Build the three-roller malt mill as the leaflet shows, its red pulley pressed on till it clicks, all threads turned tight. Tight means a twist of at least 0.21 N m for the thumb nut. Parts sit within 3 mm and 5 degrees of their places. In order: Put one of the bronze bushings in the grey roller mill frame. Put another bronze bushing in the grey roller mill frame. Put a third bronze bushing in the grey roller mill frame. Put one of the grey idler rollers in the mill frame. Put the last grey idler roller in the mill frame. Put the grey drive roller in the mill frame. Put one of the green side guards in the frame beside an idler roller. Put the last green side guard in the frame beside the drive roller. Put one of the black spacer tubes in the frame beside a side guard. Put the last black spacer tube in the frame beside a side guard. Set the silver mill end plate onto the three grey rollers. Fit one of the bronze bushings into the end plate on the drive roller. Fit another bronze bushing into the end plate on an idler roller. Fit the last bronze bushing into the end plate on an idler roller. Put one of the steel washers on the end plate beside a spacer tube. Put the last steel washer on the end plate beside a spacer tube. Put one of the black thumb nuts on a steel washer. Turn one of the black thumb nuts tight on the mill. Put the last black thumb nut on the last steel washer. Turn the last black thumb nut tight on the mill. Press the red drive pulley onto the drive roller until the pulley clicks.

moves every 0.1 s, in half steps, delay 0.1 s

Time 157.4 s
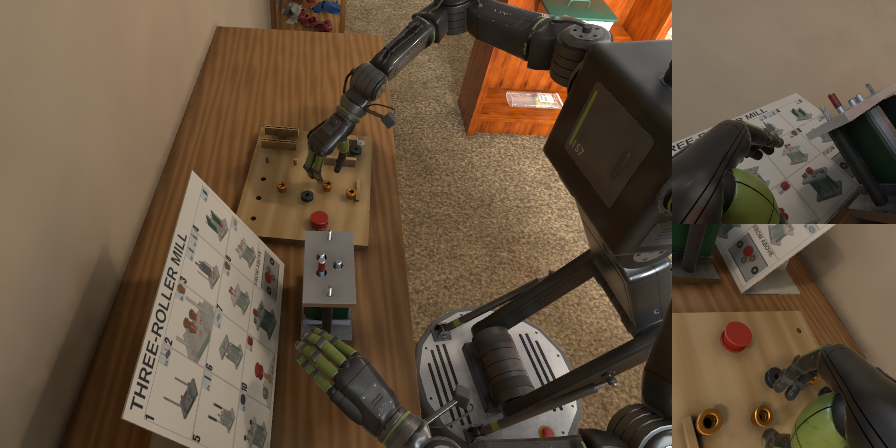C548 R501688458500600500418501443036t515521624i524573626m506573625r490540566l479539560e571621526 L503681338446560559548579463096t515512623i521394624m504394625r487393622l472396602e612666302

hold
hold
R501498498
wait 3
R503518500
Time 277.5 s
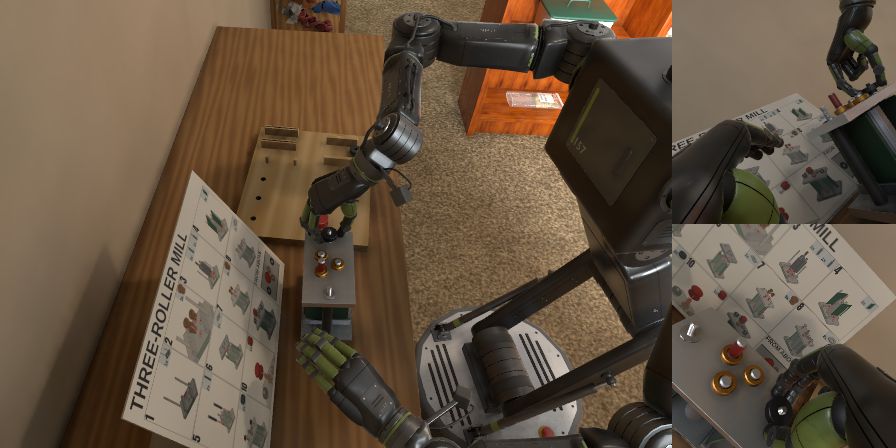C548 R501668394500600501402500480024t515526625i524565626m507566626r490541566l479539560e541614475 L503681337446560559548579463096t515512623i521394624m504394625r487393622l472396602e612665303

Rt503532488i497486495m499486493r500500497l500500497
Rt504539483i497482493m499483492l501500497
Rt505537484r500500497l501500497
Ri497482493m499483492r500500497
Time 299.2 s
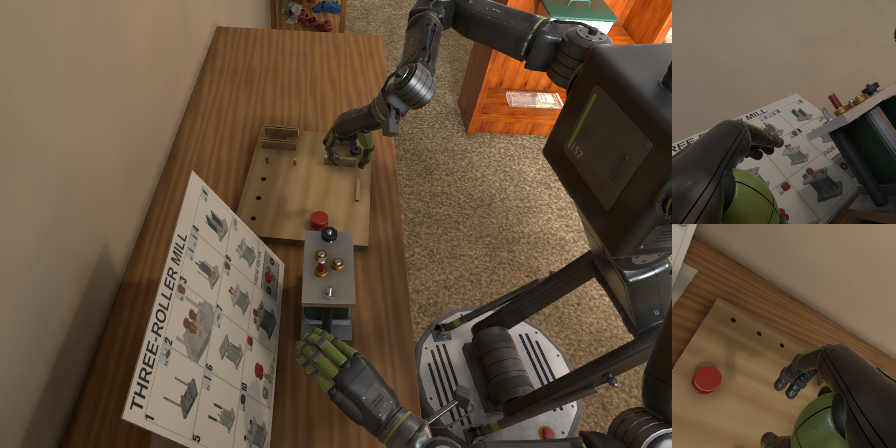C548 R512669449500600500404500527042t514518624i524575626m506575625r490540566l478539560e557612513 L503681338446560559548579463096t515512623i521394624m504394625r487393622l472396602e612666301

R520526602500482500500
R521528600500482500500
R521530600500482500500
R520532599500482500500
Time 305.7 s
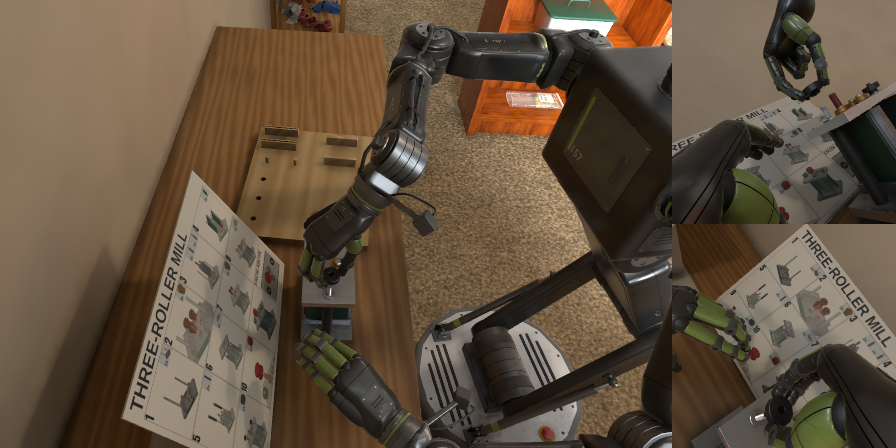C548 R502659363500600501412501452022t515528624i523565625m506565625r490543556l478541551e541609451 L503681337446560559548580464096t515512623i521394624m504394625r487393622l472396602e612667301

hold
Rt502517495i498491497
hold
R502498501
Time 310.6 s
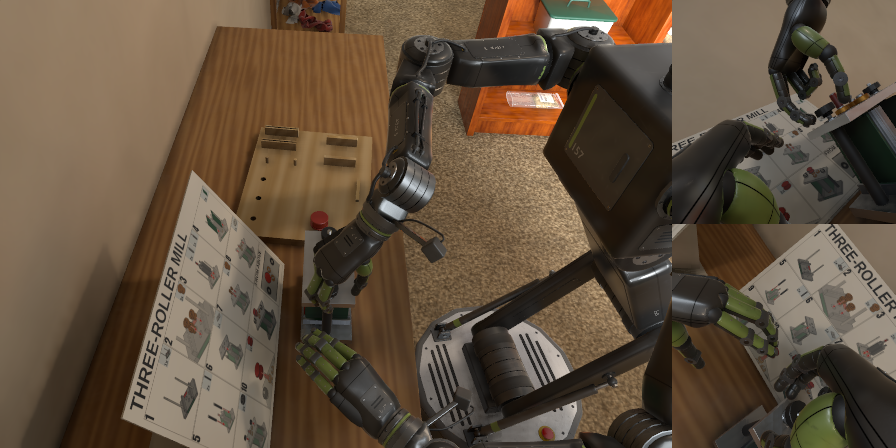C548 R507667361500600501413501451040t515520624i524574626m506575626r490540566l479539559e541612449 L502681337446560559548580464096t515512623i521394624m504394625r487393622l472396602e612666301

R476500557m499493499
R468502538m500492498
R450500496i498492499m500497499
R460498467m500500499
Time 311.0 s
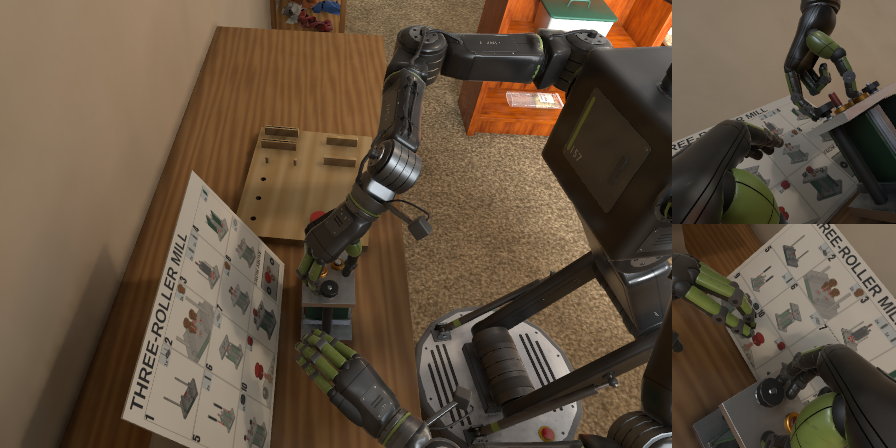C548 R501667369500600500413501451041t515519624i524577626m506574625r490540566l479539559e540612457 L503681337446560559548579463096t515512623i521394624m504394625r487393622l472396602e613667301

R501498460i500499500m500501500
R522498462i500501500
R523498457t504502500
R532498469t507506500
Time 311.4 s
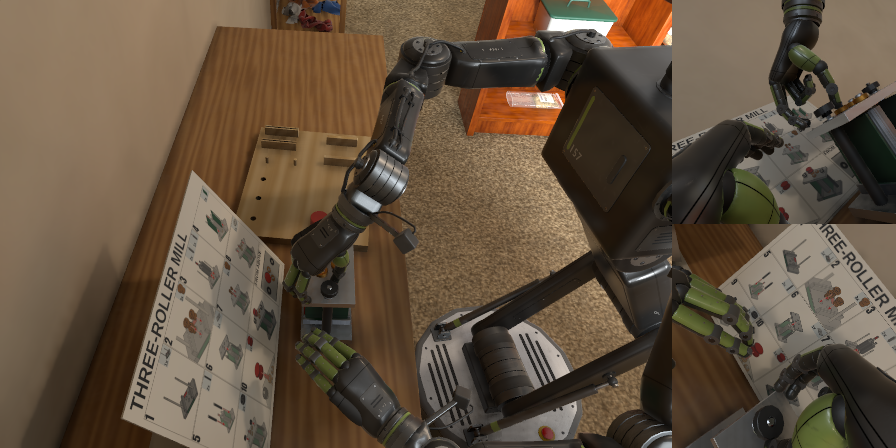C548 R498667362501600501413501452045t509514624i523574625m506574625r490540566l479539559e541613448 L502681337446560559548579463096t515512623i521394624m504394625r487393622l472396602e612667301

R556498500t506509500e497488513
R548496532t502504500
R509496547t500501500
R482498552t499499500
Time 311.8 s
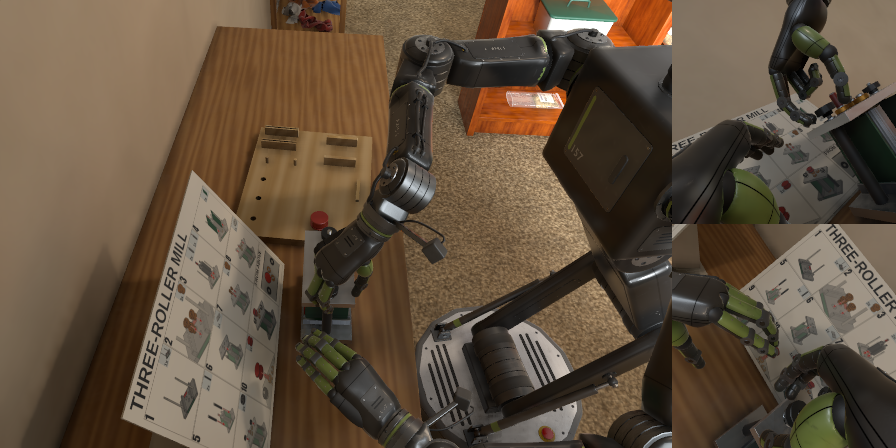C548 R507667360500600501413501451039t516520624i523574625m506575625r490540566l479539559e541612449 L503681337446560559548580464096t515512623i521394624m504394625r487393622l472396602e612667301

R475500559
R469500537t499499500m499492499
R450500496i499492500
R460498467m500499500
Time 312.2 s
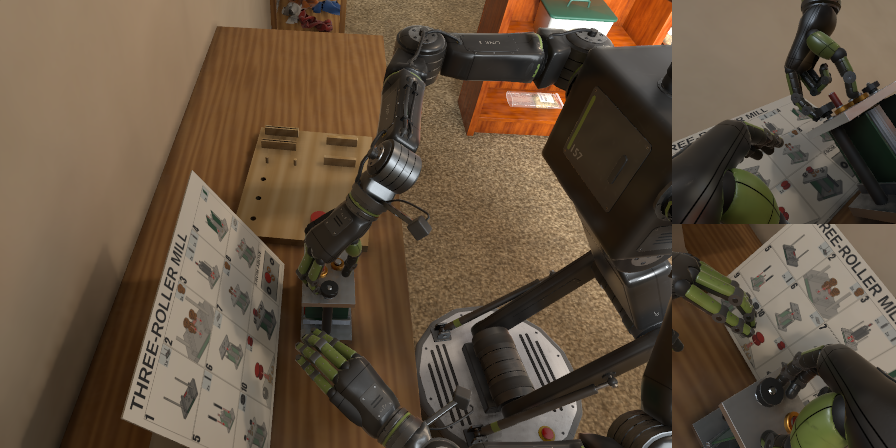C548 R501667369501600500413501451041t515520624i524577625m506574625r490540566l479539559e540612457 L502681337446560559548579463096t515512623i521394624m504394625r487393622l472396602e612667301

R499500462i500499500m500501500
R522498462
R523498457i500501500e509498456
R533498467t508505500e506492472
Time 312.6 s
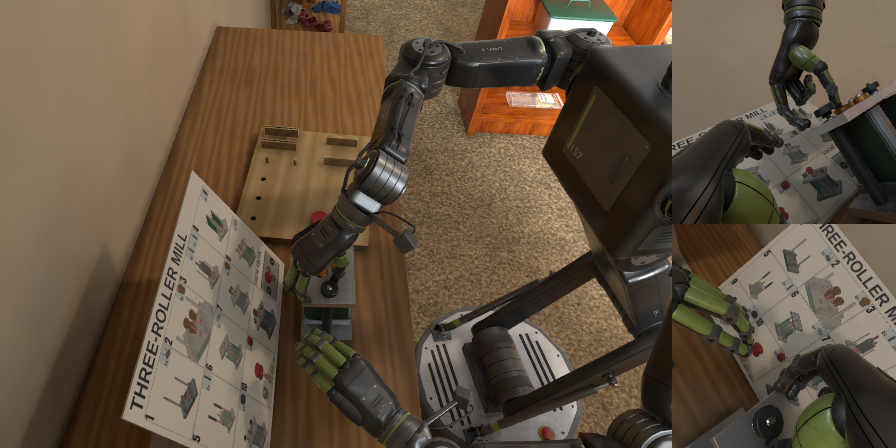C548 R498667362501600501413501452044t509515624i524573625m506574625r490540566l479539559e541614448 L502681337446560559548579463096t515512623i521394624m504394625r487393622l472396602e612667301

R554496499t507509500
R548496530t502504500
R509496547t499501500
R481498554t499499500
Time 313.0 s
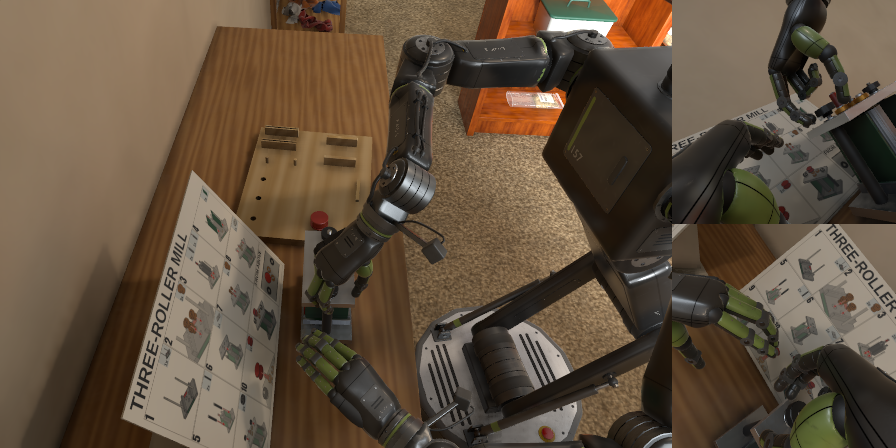C548 R507667360500600501413501451039t517520624i524574625m506574625r490540566l479539559e541612449 L503681337446560559548580464096t515512623i521394624m504394625r487393622l472396602e612667301

R473500560t499499500
R469500537m499492499
R450502496i498493499m500497500
R460500467m499500500
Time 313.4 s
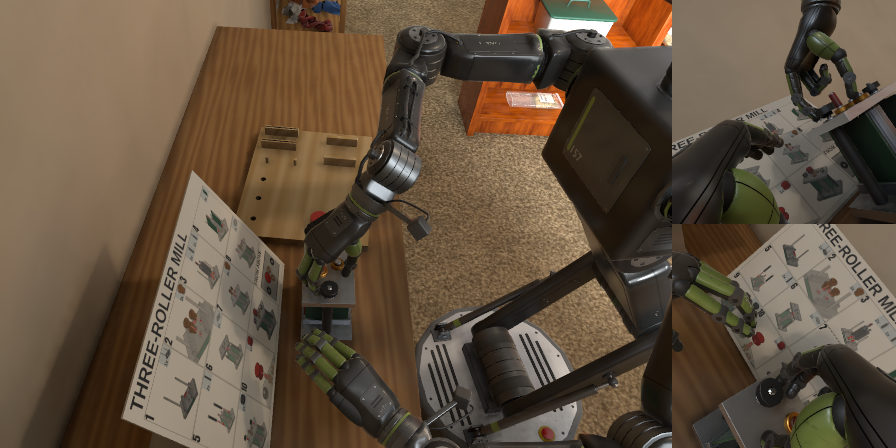C548 R501667369501600500413501451041t515520624i524577626m506574625r490540566l479539559e540612457 L502681338446560559548579463096t515512623i521394624m504394625r487393622l472396602e612667301

R499498462i500499500m500501500e506500454
R522496462e507494465
R523496457e507504455
R533498467t507506500e504516472
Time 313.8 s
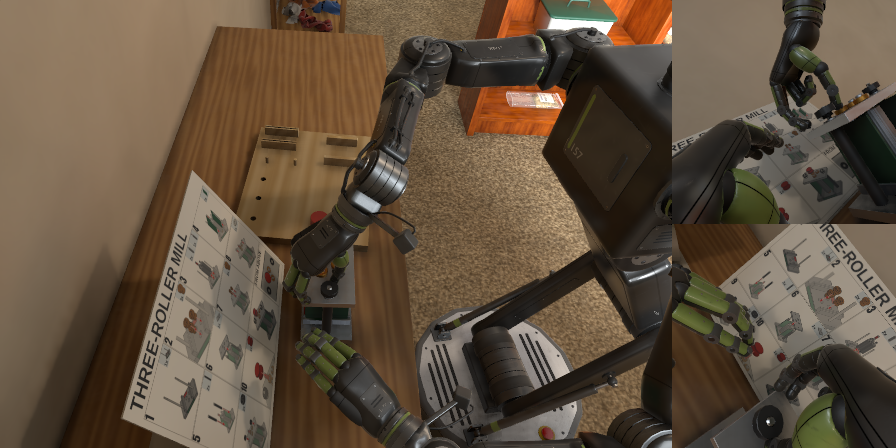C548 R498667362501600501413501452044t509514624i524574625m506574625r490540566l479539559e541613448 L502681337446560559548580463096t515512623i521394624m504394625r487393622l472396602e612666301

R556498500t507509500e497514513 Le497502500
R548498532t502504500
R509494547t500501500
R480498552t499499500
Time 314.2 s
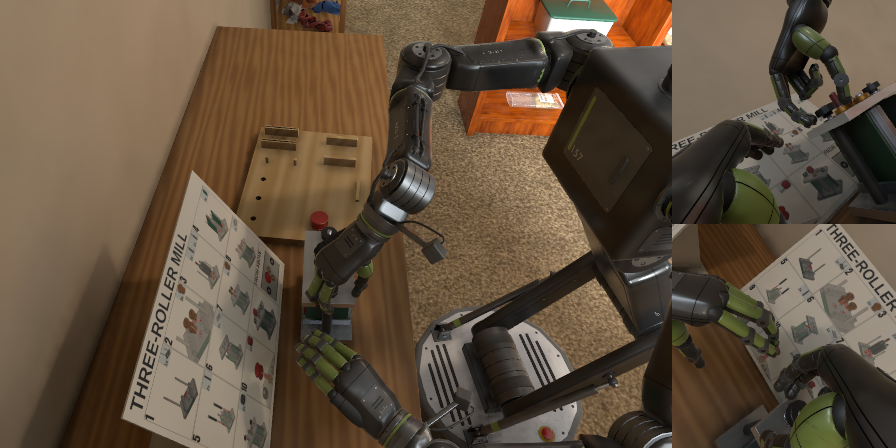C548 R507667360500600501413501451039t516520624i524574625m506575625r490540566l479539559e541615449 L503681337446560559548580464096t515512623i521394624m504394625r487393622l472396602e613667301

R475500559t499499500
R468500538i499498500m499492499
R450500496i498492499m499497499
R460498467m499500500
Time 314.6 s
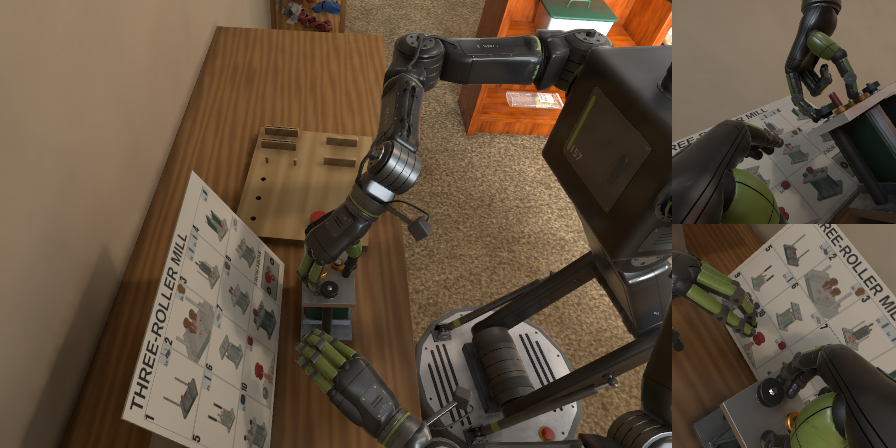C548 R501667369501600500413501451041t515520624i524577626m506574625r490540566l479539559e540616457 L502681337446560559548579463096t515512623i521394624m504394625r487393622l472396602e612667301

R501500460i500499500m500501500
R522498462i500501500
R523498457
R532498469t508506500e505494474
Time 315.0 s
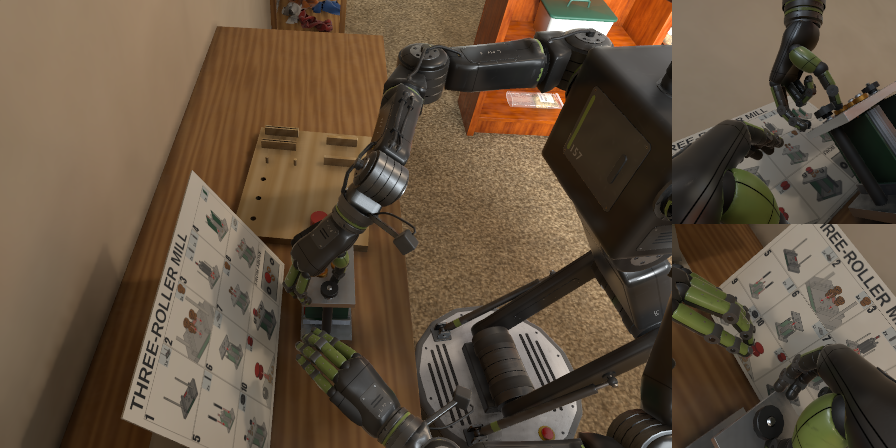C548 R498668362501600501413501451044t509514624i524574625m506574625r490540566l479539559e541616448 L502681337446560559548579463096t515512623i521394624m504394625r487393622l472396602e612667301

R554498502t507509499e496486512
R548496532t502504500e491492538
R510496546t499500500
R482498552
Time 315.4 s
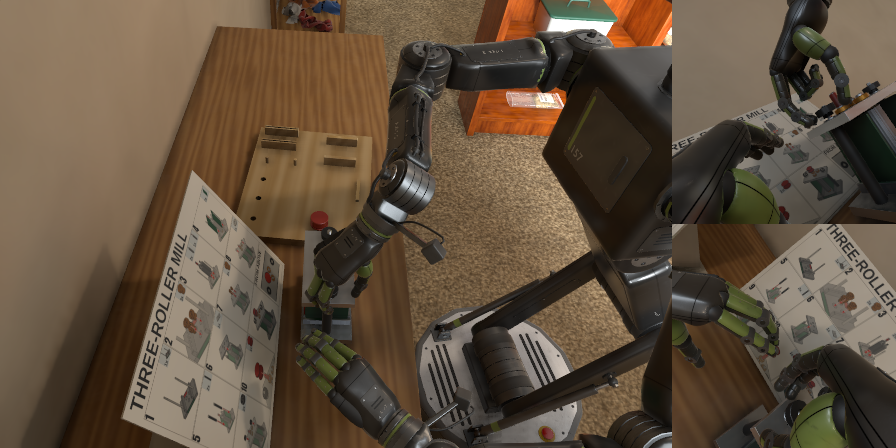C548 R507668360500600501413501451039t517521624i524574625m506575625r490540566l479539559e541615449 L503681337446560559548580464096t515512623i521394624m504394625r487393622l472396602e612667301

R475500559
R468500538m499492498
R448500498i498492500m500497499
R460498467m500499500
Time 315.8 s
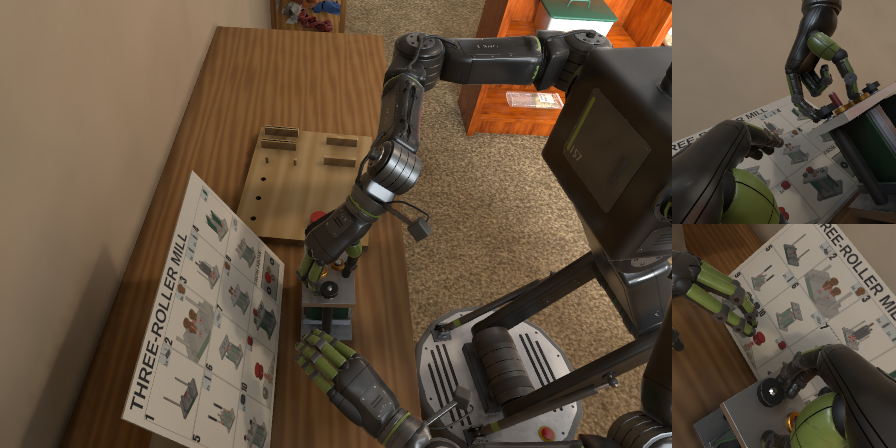C548 R501668369501600500413501451041t515520624i524577625m506574625r490540566l479539559e540615457 L502681337446560559548579463096t515512623i521394624m504394625r487393622l472396602e612667301

R499498459i500499500m500501501
R522498462
R523498457i500501500e507494455
R533498467t508505500
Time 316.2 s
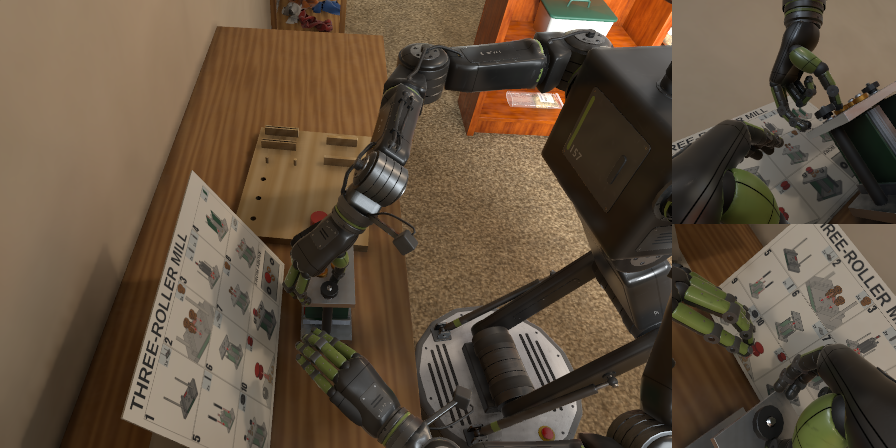C548 R498668362501600501413501452044t508515624i524574625m506574625r490540566l479539559e541616448 L502681337446560559548579463096t515512623i521394624m504394625r487393622l472396602e612667301

R556496500t508509500
R548498532t503504500
R509496547t500501500
R481496551t498499500
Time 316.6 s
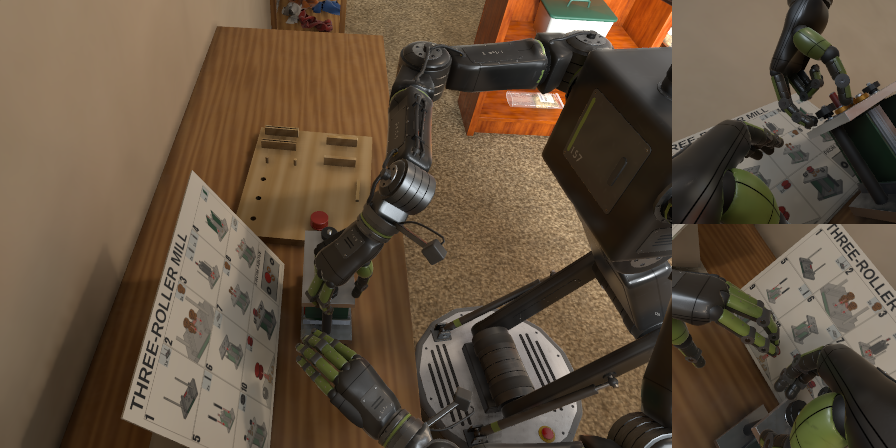C548 R507668360500600501413501451039t517520624i523574625m506575626r490540566l479539559e541615449 L503681337446560559548580464096t515512623i521394624m504394625r487393622l472396602e613667301

R475500559m499493498
R481500534m499492498
R488500486i499492499
R495500461i499493499m500501500
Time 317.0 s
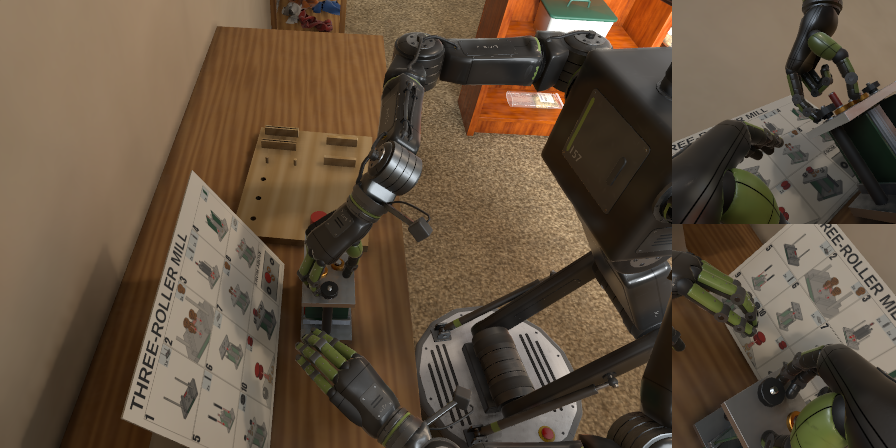C548 R502668369500600500413501451042t515520624i524579626m506574625r490540566l479539559e540615457 L502681337446560559548579463096t515512623i521394624m504394625r487393622l472396602e613667301

R501498473
Ri500501500
hold
hold
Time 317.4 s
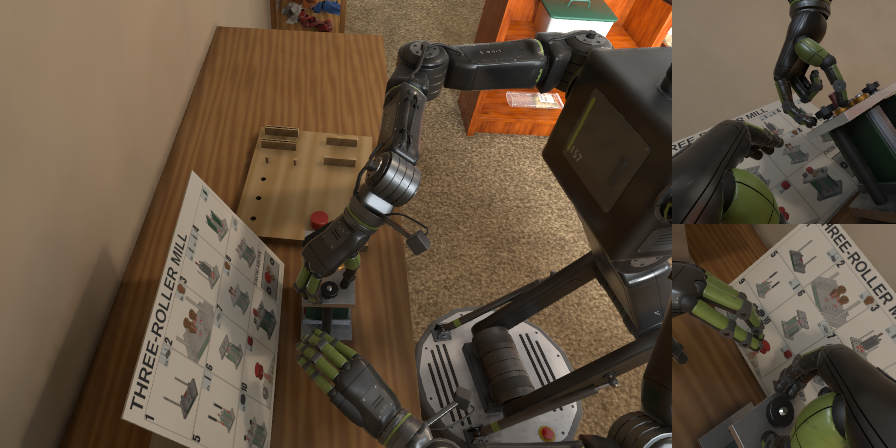C548 R502668363501600501413501451039t515519624i523573625m506574625r490540566l479539559e541616451 L503681337446560559548580464096t515512623i521394624m504394625r487393622l472396602e613667301

R502498504
R499498502
R484498505
R469498507e502496494
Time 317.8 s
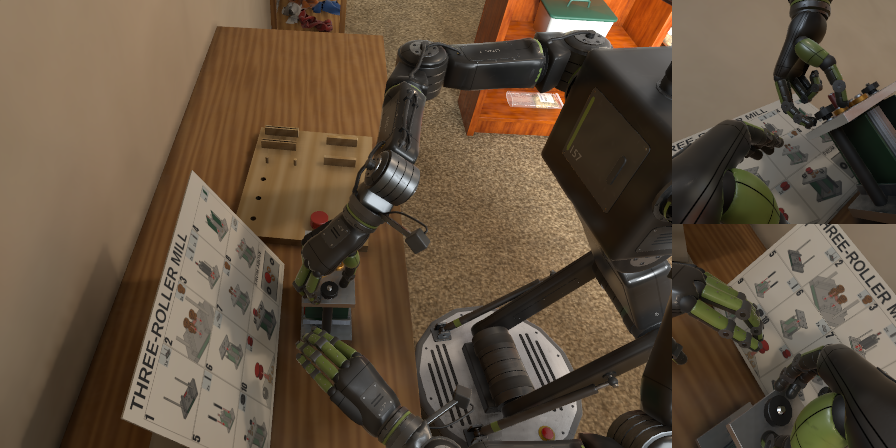C548 R501668364501600501413501451040t515519624i524574625m506575625r490540566l479539559e541616451 L503681338446560559548579463096t515512623i521394624m504394625r487393622l472396602e612667301

R483498499
R504496488
R512498471t500505499
R518498461t503506499
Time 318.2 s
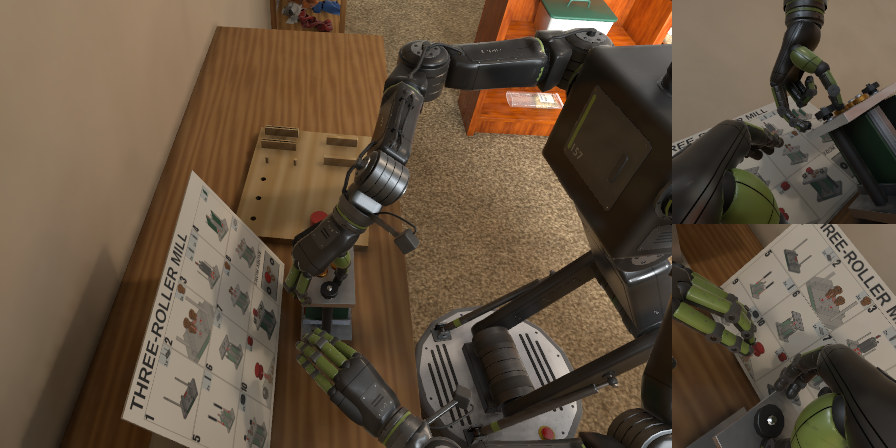C548 R498668363501600501413501451045t513515624i524574625m506575625r490540566l479539559e541615449 L503681338446560559548579463096t515512623i521394624m504394625r487393622l472396602e612667301

R543498483t505510500
R561496517t505511500
R531496542t501502500
R492498549t500498500
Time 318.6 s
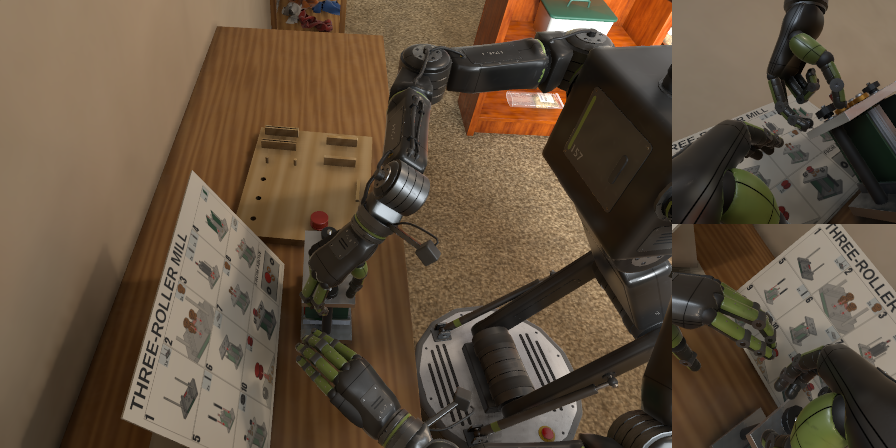C548 R506668360501600501413501451038t516522624i524574625m506575625r490540566l479539559e541615448 L503681337446560559549580464096t515512623i521394624m504394625r487393622l472396602e612667301

R476500557t499497500e493494538
R475500552m498492499
R459500517i498494500
R450500476i499493500m500499500
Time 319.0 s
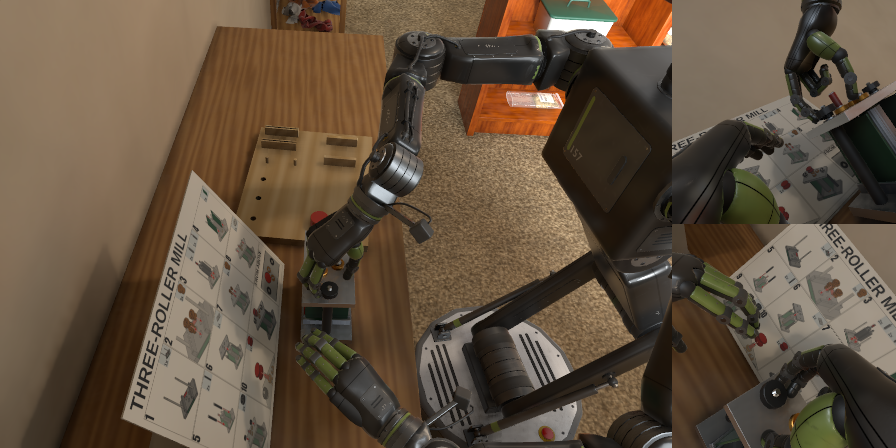C548 R502668369500600500413500451042t516520624i525579625m506575625r490540566l479539559e540615457 L502681337446560559549579463096t515512623i521394624m504394625r487393622l472396602e613667301

R478498460i500498500
R514498463
R525496461i500501500
R526496460499500502500
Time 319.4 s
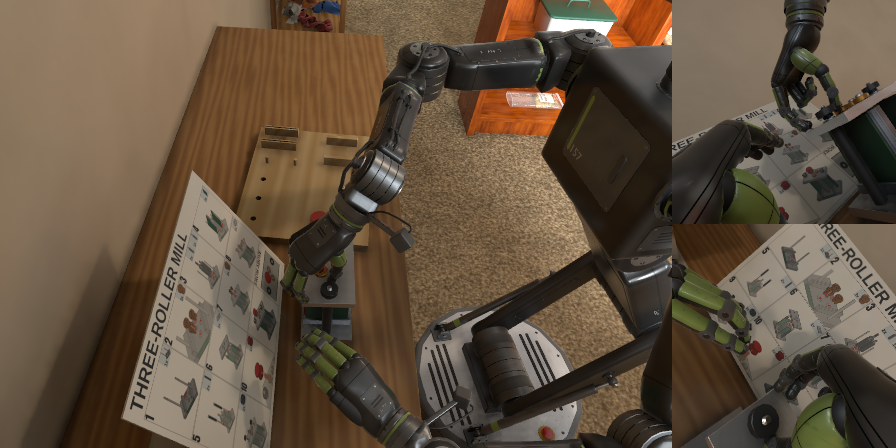C548 R497668364501600501413501452041t510517624i524573625m506574625r490540566l479539559e541616449 L502681337446560559548579463096t515512623i521394624m504394625r487393622l472396602e612667301

R545496482t509507500
R557498514t506508500e494490528
R531498539t501502500
R492498549t499500500
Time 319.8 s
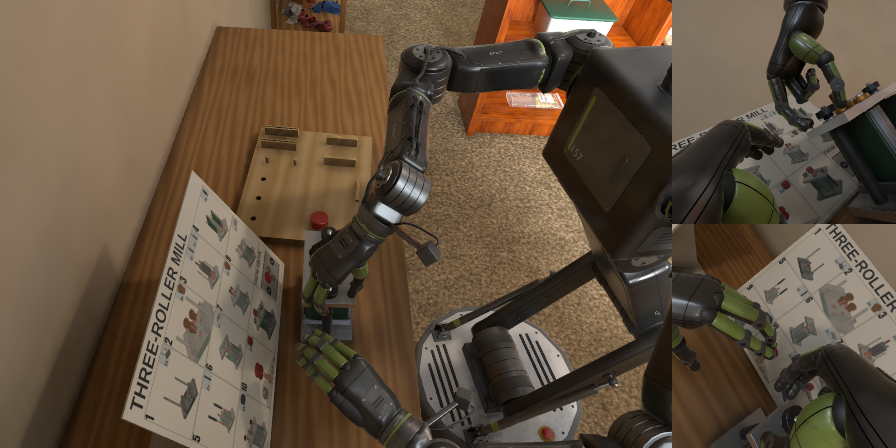C548 R506668360500600501413501451039t517520624i524574625m506574625r490540566l479539559e541615448 L503681337446560559549580464096t515512623i521394624m504394625r487393622l472396602e613667301

R476500557t498499500
R474500553m498492499
R460500519m499495499
R449498478i499493499m500499500
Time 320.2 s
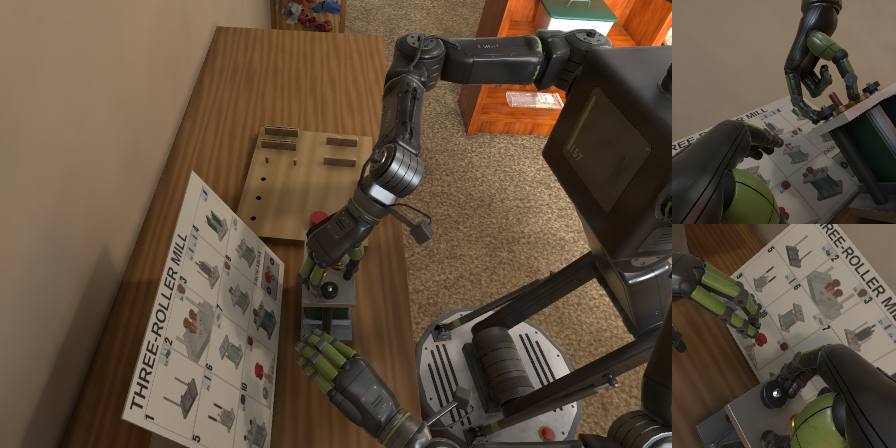C548 R502668369500600501413500451042t515520624i525579626m506575625r490540566l479539559e540615457 L502681337446560559548579463096t515512623i521394624m504394625r487393622l472396602e612667301

R479498458i500498500
R515498461i500500501m500501500
R524498463i500501500m500501500e507494468
R525496458t506503501
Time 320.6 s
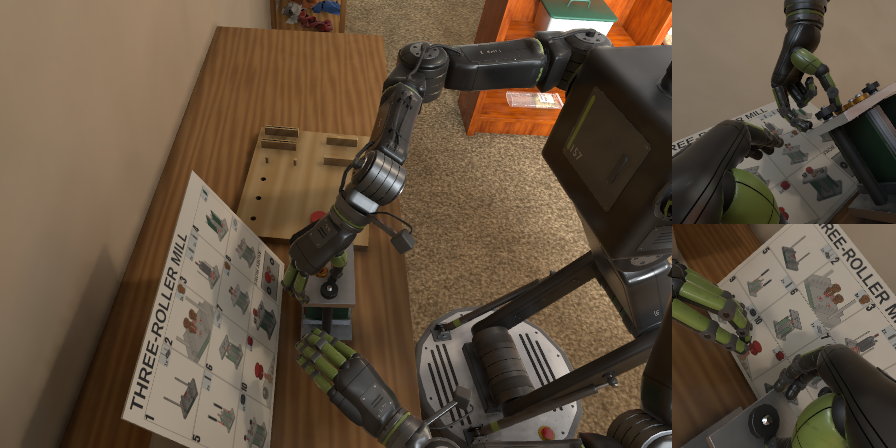C548 R497668363501600502412501452041t509517624i524574626m506573625r490540566l479539559e541616449 L502681337446560559548579463096t515512623i521394624m504394625r487393622l472396602e612667301

R543496480t509507500
R559500515t507509500
R531498542t501502500
R492496549
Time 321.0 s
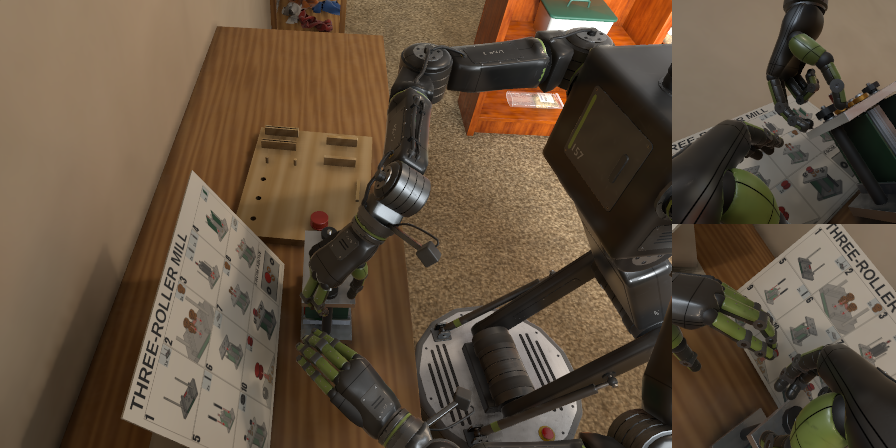C548 R506668360500600501413501451039t517520624i524574625m506574625r490540566l479539559e541615448 L503681337446560559549580464096t515512623i521394624m504394625r487393622l472396602e612667301

R476498557t498499500
R474498553m499492499
R457500520t499499500i498494500m500494499e499496494
R448500480i498492500m500499500
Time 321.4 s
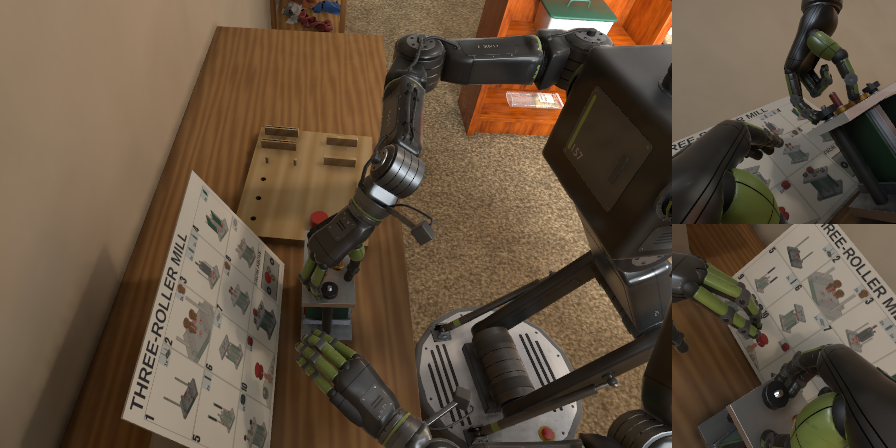C548 R503668369500600501413500451042t516520625i525580626m506575625r490540566l479539559e540615457 L502681337446560559549579464096t515512623i521394624m504394625r487393622l472396602e612667301

R478496460i500498500
R515498461
R525498461i500501500m500501500
R526496460t506503500i500501500
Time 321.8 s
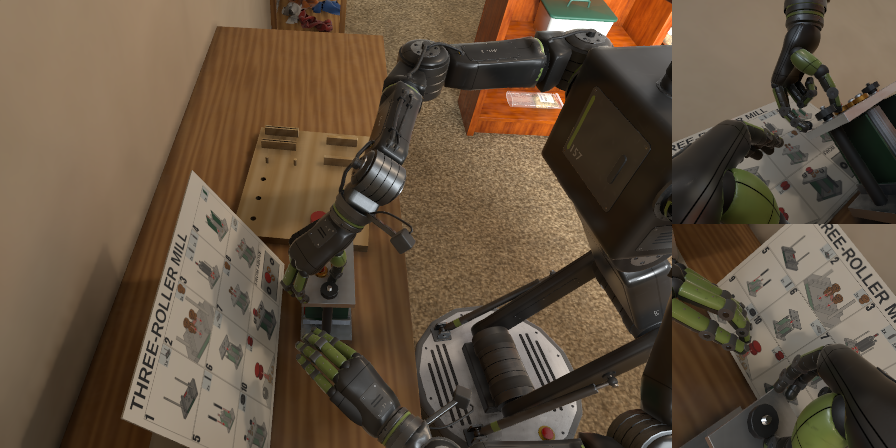C548 R497668364500600501412501452042t510517624i524573625m506574625r490540566l479539559e541615449 L502681337446560559548579463096t515512623i521394624m504394625r487393622l472396602e612667301

R546496480t511506500
R561496509t511509500
R531498539t502503500
R492498549t499500500e492494539
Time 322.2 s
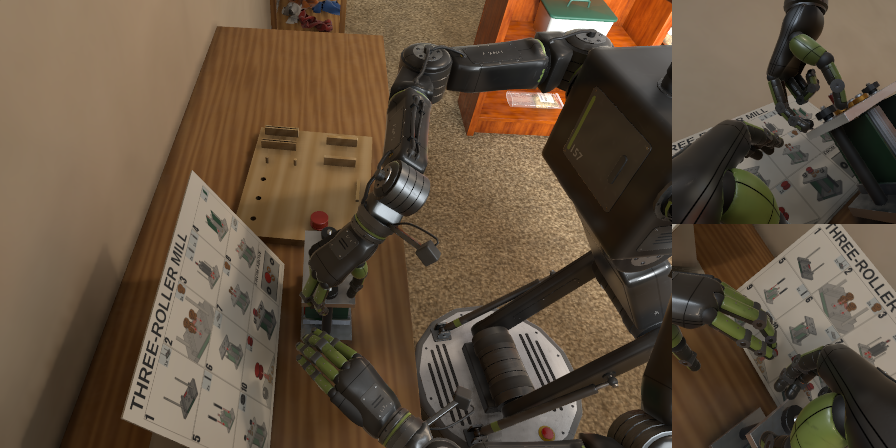C548 R506668360500600501413501451040t517519624i524574625m506574625r490540566l479539559e541615448 L503681337446560559548580464096t515512623i521394624m504394625r487393622l472396602e613667301

R476500557
R474500556t498499500m498492499
R482500517m499492498
R492498468i498492499m500498499
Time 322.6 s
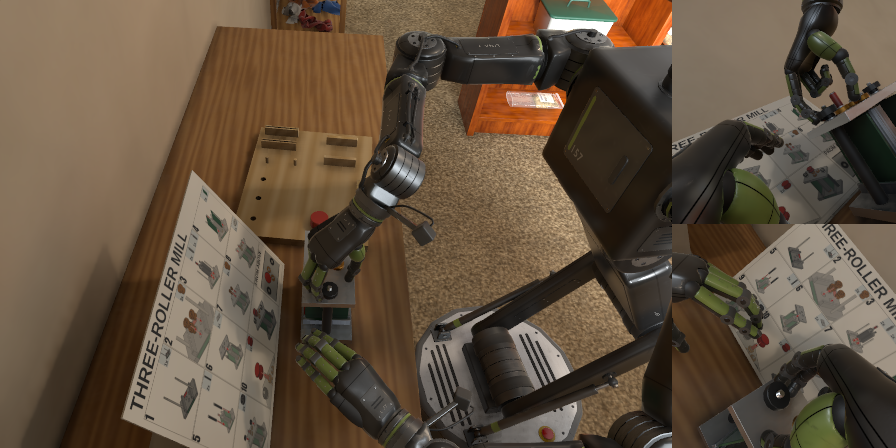C548 R503668369500600501413500451043t516520624i525581626m506575626r490540566l479539559e540614457 L502681337446560559549579464096t515512623i521394624m504394625r487393622l472396602e612667301

R499498462i499496499m500501500
Ri500498500
Ri500501500
hold
